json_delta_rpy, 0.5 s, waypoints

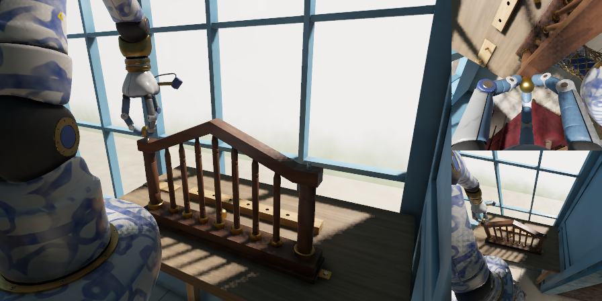R 422 189 262, -1 0 -100, -99 -13 1, 19, tips 0 -17 146, 16 9 145, -15 9 145. Base. Camera -115 -400 473, 79 51 -34, 53 -85 -4

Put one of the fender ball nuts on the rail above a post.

{"arm": {"position": {"x": 0.0, "y": 0.0, "z": -8.0}, "rotation": {"roll": 0.0, "pitch": -0.1, "yaw": 0.0}, "grip": 0.03, "thumb": {"thumb_x": 0.0, "thumb_y": 11.7, "thumb_z": -5.8}, "index": {"index_x": -17.8, "index_y": -9.9, "index_z": -9.9}, "middle": {"middle_x": 16.9, "middle_y": -8.9, "middle_z": -9.8}}}
